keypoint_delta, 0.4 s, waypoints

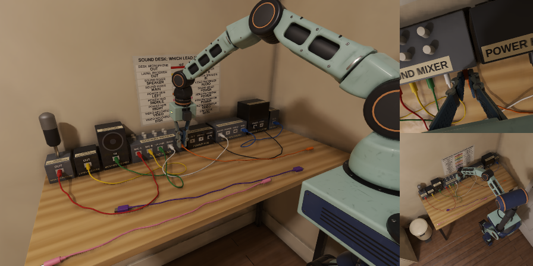R -87 379 866, -9 99 14, 88 1 48, 12. Base. Camera 437, -1 36 93, 100 2 0

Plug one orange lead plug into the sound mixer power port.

R502501498490499497508499506 B500500500
